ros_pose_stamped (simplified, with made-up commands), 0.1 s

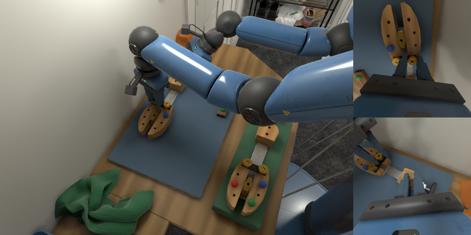R 594 -59 73, 59 40 -70, 56 -83 1, 13. L 617 73 67, 0 0 -100, 95 -30 0, 26. Base. Camera 320 488 672, 28 -51 -82, -91 -40 -6
right_pose: {position: {x: 0.5944, y: -0.0593, z: 0.0733}, orientation: {x: -0.882, y: -0.272, z: -0.369, w: 0.111}}
right_gripper: {position: 0.0133}
left_pose: {position: {x: 0.6166, y: 0.0726, z: 0.0665}, orientation: {x: -0.807, y: -0.590, z: -0.001, w: 0.002}}
left_gripper: {position: 0.0265}
base: {forward: 0.0000, left: 0.0000, turn_left: 0.000}

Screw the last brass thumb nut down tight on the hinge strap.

right_pose: {position: {x: 0.5938, y: -0.0597, z: 0.0691}, orientation: {x: -0.883, y: -0.273, z: -0.365, w: 0.110}}
left_pose: {position: {x: 0.6168, y: 0.0726, z: 0.0662}, orientation: {x: -0.647, y: -0.762, z: -0.001, w: 0.002}}
base: {forward: 0.0001, left: 0.0000, turn_left: 0.000}
